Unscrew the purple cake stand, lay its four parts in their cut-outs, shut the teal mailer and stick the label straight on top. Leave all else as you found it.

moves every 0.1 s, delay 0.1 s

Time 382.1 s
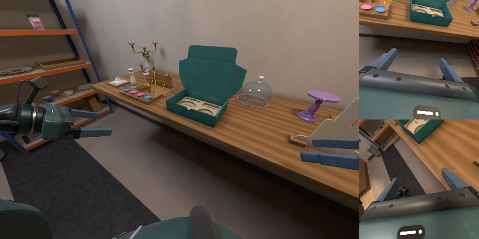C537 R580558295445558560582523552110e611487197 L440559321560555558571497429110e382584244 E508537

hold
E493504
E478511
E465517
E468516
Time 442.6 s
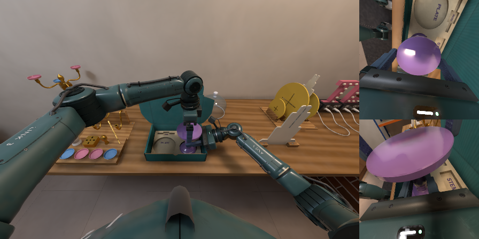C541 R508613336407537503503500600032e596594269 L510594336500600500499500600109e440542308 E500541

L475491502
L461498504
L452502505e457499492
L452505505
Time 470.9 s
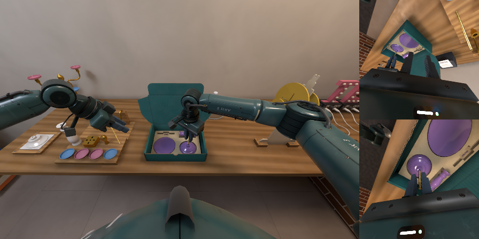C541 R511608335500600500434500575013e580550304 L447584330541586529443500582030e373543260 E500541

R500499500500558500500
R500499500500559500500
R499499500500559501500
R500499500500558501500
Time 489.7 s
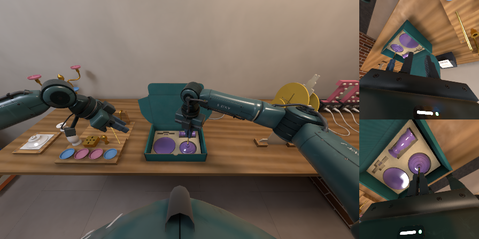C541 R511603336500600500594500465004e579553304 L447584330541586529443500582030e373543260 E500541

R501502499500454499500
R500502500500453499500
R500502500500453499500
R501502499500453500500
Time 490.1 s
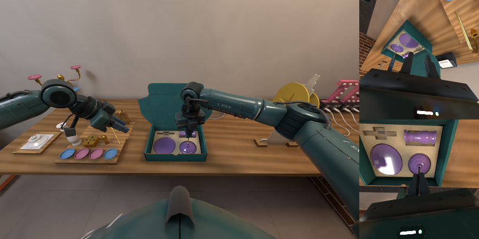C541 R511603336500600500594500535004e579551304 L447584330541586529443500582030e373543260 E500541

R501502499500454500500
R501502499500454499500
R501502500500454499500
R501502500500454499500
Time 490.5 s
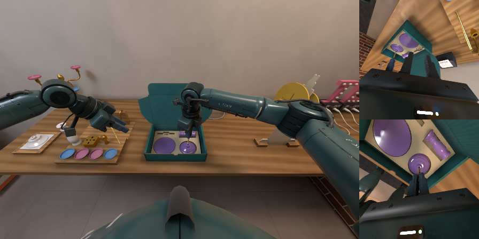C541 R511603336500600500549500587004e580549304 L447584330541586529443500582030e373543260 E500541

R500502500500454499500
R500502500500454499500
R501503500500454499500
R501503500500453499500
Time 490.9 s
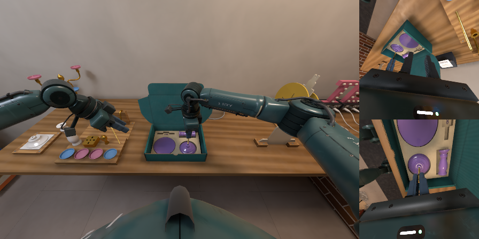C541 R511603336500600500482500598004e580548305 L447584330541586529443500582030e373543260 E500541

R501502500500453499500
R501502500500454499500
R501503500500454499500
R501503501500454499500
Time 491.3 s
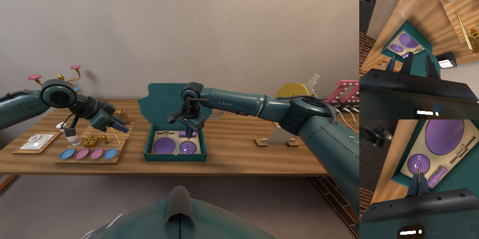C541 R511603336500600500422500563004e580547305 L447584330541586529443500582030e373543260 E500541

R500502501500458499500
R500502501500475499500
hold
hold
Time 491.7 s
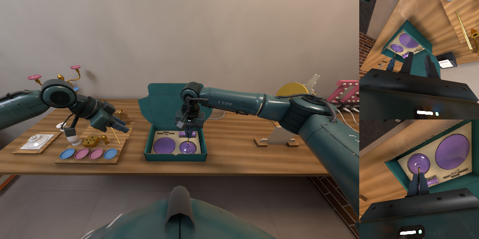C541 R511603336500600500402500520004e579546305 L447584330541586529443500582030e373543260 E500541

R500500500500500500500
R500499500
R500497500
R500494500501500500500
R500492500
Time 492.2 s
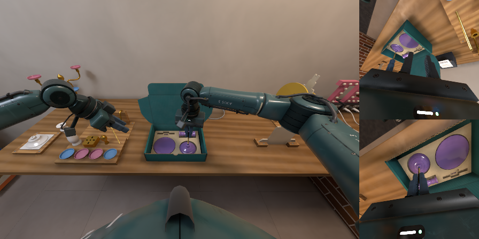C541 R511602336500600500402500519004e579545305 L447584330541586529443500582030e373543260 E500541

R500492500
R500493500
R500496500
hold
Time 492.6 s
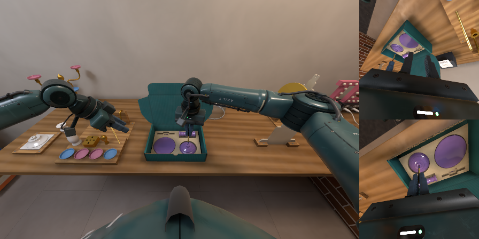C541 R511599336500600500402500519004e580544305 L447584330541586529443500582030e373543260 E500541

hold
R500492500499501501500 L509502501502503501500
R499487500498502502500 L518503501503506501500
R498490500496507505500 L523504502503507501500
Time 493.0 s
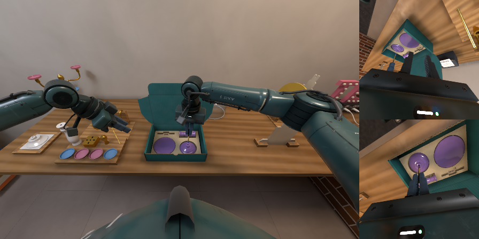C541 R511596336499600499402500520004e580543305 L450584331541586529445498584030e373544261 E500541

R496497498493512508500 L525504502503508501500
R494500498491515511500 L526505502504508501500
R494501498491516512500 L526505502504508501500
R493501498490517513500 L526504502504508501500
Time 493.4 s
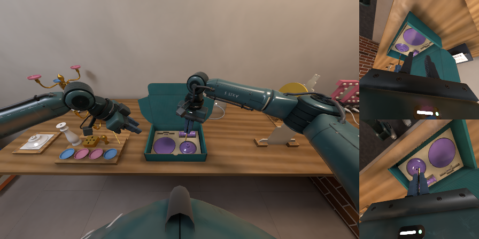C541 R509595335485598490408490539004e582545304 L461586331543585529455492589030e377546269 E500541

R493500499490518513500 L525504502504508501500
R493499499490518512500 L525505502504508501500
R493499499490517512500 L525504502504508502500
R493500499490517513500 L525504502504508502500
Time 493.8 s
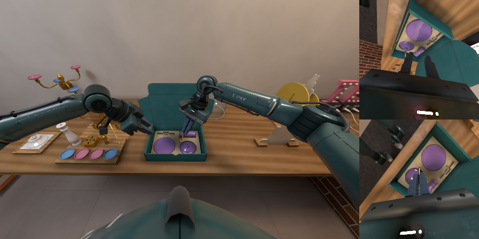C541 R506595334464591482425483564004e587550302 L472588332545585528467486593030e383549277 E500541

R494500500490517513500 L526504502504508501500e515500517
R493498500490517513500 L525504502503508501500e515501516
R493498500490517513500 L524504502503508501500e516504515
R493499501490518512500 L523504501504507501500e515505513
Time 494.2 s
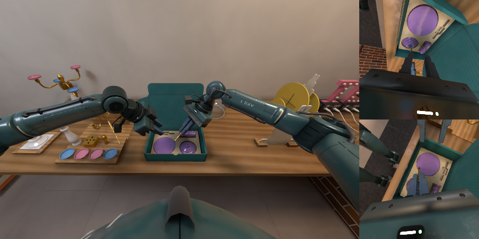C541 R503594334442579481448482584004e592557298 L483590333547584527480481596030e389550284 E500541

R494499501490518512500 L519503501503506501500e513502511
R494498501490517513500 L511502501502504500500
R494498502490517513500
R495499501490517512500
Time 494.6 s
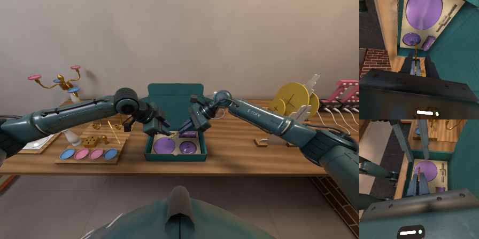C541 R500594335424564488476489596004e597564293 L490591334548583527487477596030e395551289 E500541

R495498501491515511500
R497498502493512509500
R498499501496508506500
R499500500498504503500
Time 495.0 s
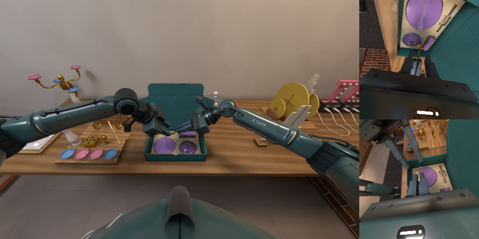C541 R498593335414551498497499600004e601569287 L490591334548583527487477596030e395551289 E500541

R499500500
hold
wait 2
L503503501500500500493
L506507503
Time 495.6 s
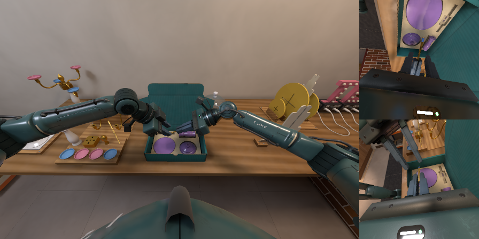C541 R498593335413550499499500600004e602570286 L490591334548583527487477596030e395551289 E500541

L507510504500500500494
L507510504
L507509504
L506508504
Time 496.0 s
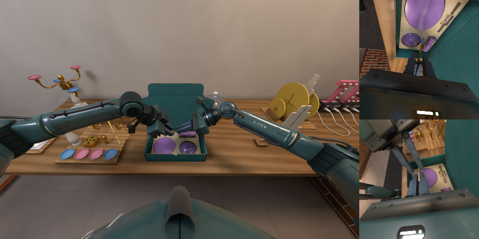C541 R498593335413550499499500600004e602570286 L493595335548583527487477596018e397553290 E500541

hold
L501502500
L500500500
L500500500500500500493
